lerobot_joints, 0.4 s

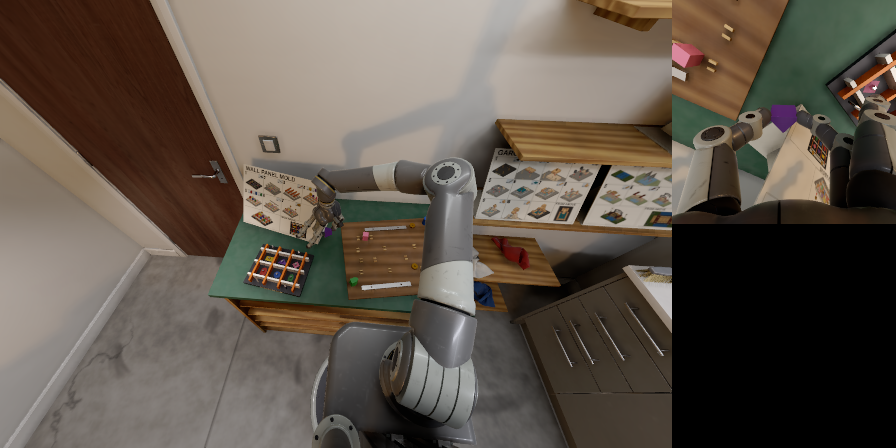R joints 15 70 62 94 -89 73 -79, 591 254 984, 0 1 -100, -60 80 1, 32, tips 0 -29 175, 30 109 169, 0 26 177, -30 126 156. Torso joints 929. Base. Camera 14 164 1790, 60 6 -79, 9 -100 0
{"j1.pos": 15.3, "j2.pos": 70.1, "j3.pos": 62.1, "j4.pos": 93.6, "j5.pos": -89.5, "j6.pos": 73.5, "j7.pos": -78.9, "grip.pos": 21, "thumb_x.pos": 0.0, "thumb_y.pos": -29.1, "thumb_z.pos": 175.4, "index_x.pos": 30.3, "index_y.pos": 109.4, "index_z.pos": 169.3, "middle_x.pos": 0.0, "middle_y.pos": 26.2, "middle_z.pos": 177.3, "ring_x.pos": -30.3, "ring_y.pos": 126.2, "ring_z.pos": 155.6, "t1.pos": 928.8, "forward.pos": 0.0, "left.pos": 0.0, "turn_left.pos": 0.0}

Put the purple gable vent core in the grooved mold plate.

{"j1.pos": 6.3, "j2.pos": 71.0, "j3.pos": 63.1, "j4.pos": 94.4, "j5.pos": -90.9, "j6.pos": 74.0, "j7.pos": -43.5, "grip.pos": 11, "thumb_x.pos": 0.0, "thumb_y.pos": -15.0, "thumb_z.pos": 171.3, "index_x.pos": 30.3, "index_y.pos": 113.9, "index_z.pos": 165.8, "middle_x.pos": 0.0, "middle_y.pos": 4.3, "middle_z.pos": 170.0, "ring_x.pos": -30.3, "ring_y.pos": 126.3, "ring_z.pos": 155.8, "t1.pos": 931.2, "forward.pos": 0.0, "left.pos": 0.0, "turn_left.pos": 0.0}
